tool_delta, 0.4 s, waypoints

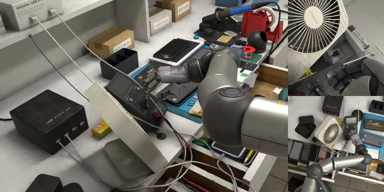R -7 458 651, -54 83 13, -84 -54 -5, 16, tips 13 27 103, 18 54 105, 3 57 105, -10 57 102. Camera 547, -4 57 82, 100 7 0

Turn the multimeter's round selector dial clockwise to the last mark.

R497501524500501500505t500496501i500502501m500500500r500500500
